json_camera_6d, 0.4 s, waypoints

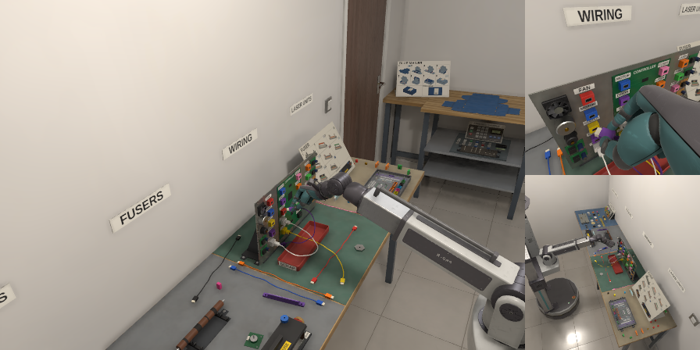R 118 125 1539, -58 76 29, -17 -46 87, 0, tips 17 38 121, 16 63 122, 7 32 70, -8 29 65, -16 31 57. Base. Camera 1964, -6 -88 -47
{"arm": {"position": [0.118, 0.125, 1.539], "rotation": [-0.794, -0.459, -0.399, -0.172, -0.460, 0.871], "gripper": 0.000, "thumb": [0.017, 0.038, 0.121], "index": [0.016, 0.063, 0.122], "middle": [0.007, 0.032, 0.070], "ring": [-0.008, 0.029, 0.065], "little": [-0.016, 0.031, 0.057]}, "base": [0.000, 0.000, 0.000]}

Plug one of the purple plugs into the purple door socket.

{"arm": {"position": [0.064, 0.019, 1.549], "rotation": [-0.794, -0.587, -0.158, 0.183, -0.479, 0.859], "gripper": 0.000, "thumb": [0.018, 0.050, 0.116], "index": [0.017, 0.049, 0.118], "middle": [0.007, 0.032, 0.070], "ring": [-0.008, 0.028, 0.063], "little": [-0.016, 0.031, 0.058]}, "base": [0.000, 0.000, 0.000]}
